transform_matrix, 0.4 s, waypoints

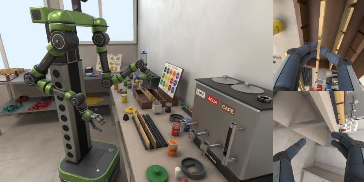R 284 -245 787, 88 -18 -43, 40 -21 89, 61, tips 0 -40 145, 12 39 146, -12 39 146. L 462 259 894, -5 -19 -98, 87 47 -13, 0, tips 0 9 144, 12 -8 146, -12 -7 146. Base. Camera 762 -1048 1358, -26 90 -34, 96 28 0
right matrix: 0.249 0.395 0.884 0.284 0.961 -0.211 -0.177 -0.245 0.117 0.894 -0.432 0.787; gripper: 0.061; thumb: 0.000 -0.040 0.145; index: 0.012 0.039 0.146; middle: -0.012 0.039 0.146
left matrix: -0.486 0.873 -0.046 0.462 0.862 0.471 -0.188 0.259 -0.142 -0.131 -0.981 0.894; gripper: 0.000; thumb: 0.000 0.009 0.144; index: 0.012 -0.008 0.146; middle: -0.012 -0.007 0.146
base: 0.000 0.000 0.000

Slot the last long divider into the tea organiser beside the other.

right matrix: 0.249 0.396 0.884 0.285 0.961 -0.212 -0.176 -0.245 0.118 0.893 -0.433 0.787; gripper: 0.062
left matrix: -0.487 0.872 -0.046 0.460 0.862 0.471 -0.188 0.262 -0.142 -0.131 -0.981 0.888; thumb: 0.000 -0.012 0.133; index: 0.012 0.011 0.136; middle: -0.012 0.013 0.135
